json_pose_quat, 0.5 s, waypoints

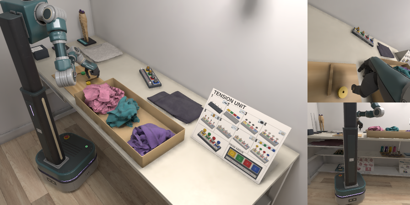R 251 -194 877, 0 0 -100, 59 -81 0, 27, tips 15 18 124, 15 76 125, 6 43 74, -10 40 66, -22 39 60. Base. Camera -909 -1329 1827, 70 39 -60, 49 -87 0
{"arm": {"position": [0.251, -0.194, 0.877], "rotation": [0.002, 0.951, 0.311, -0.002], "gripper": 0.027, "thumb": [0.015, 0.018, 0.124], "index": [0.015, 0.076, 0.125], "middle": [0.006, 0.043, 0.074], "ring": [-0.010, 0.040, 0.066], "little": [-0.022, 0.039, 0.060]}, "base": [0.000, 0.000, 0.000]}

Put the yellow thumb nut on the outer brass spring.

{"arm": {"position": [0.231, -0.155, 0.847], "rotation": [-0.002, 0.956, 0.292, -0.003], "middle": [0.006, 0.043, 0.075], "little": [-0.021, 0.038, 0.060]}}
